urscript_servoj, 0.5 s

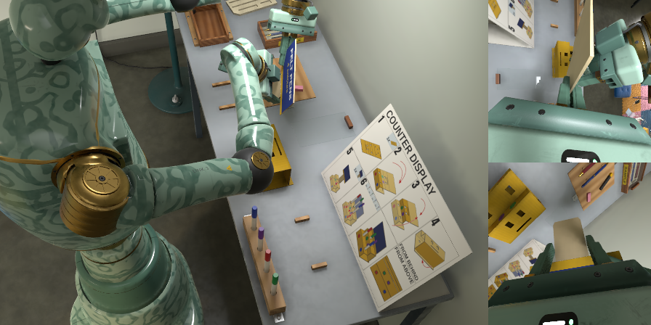R joints 70 -1 -79 82 65 -97 137, 519 107 252, 53 18 -83, 35 84 40, 61. L joints 79 14 -56 39 143 -135 152, 553 136 308, -34 -45 -82, -93 30 22, 2. Torso joints 438. Base. Camera 113 -744 1268, 20 53 -82, 94 -35 0
servoj([1.2174, -0.0200, -1.3740, 1.4295, 1.1288, -1.6855, 2.3888]) # right
rq_move(113) # right
servoj([1.3823, 0.2525, -0.9837, 0.6734, 2.4906, -2.3637, 2.6464]) # left
rq_move(250) # left
set_torso([0.438])
set_base([0.000, 0.000, 0.0000])

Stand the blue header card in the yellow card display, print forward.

servoj([1.2018, -0.0259, -1.3840, 1.4887, 1.1338, -1.7479, 2.4653]) # right
rq_move(79) # right
servoj([1.3805, 0.2553, -0.9833, 0.6804, 2.4897, -2.3609, 2.6481]) # left
rq_move(255) # left
